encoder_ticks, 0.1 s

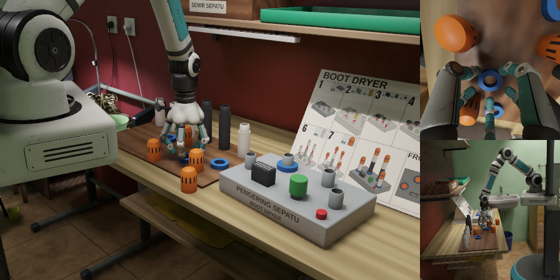R joints -32 41 112 0 26 55, 468 256 803, 0 0 -100, 93 -38 0, 62, tips 0 -38 146, 38 -12 147, 23 32 147, -23 32 147, -37 -12 146. Torso joints 693. Base. Camera -1 -692 1254, 47 80 -37, 87 -50 1
1683,2518,3322,2043,2349,2671,62,0,-38,146,38,-12,147,23,32,147,-23,32,147,-37,-12,146,693,0,0,2048

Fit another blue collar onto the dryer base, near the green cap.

1687,2540,3314,2060,2337,2651,62,0,-39,146,37,-12,147,23,32,147,-23,32,147,-36,-12,146,693,0,0,2048
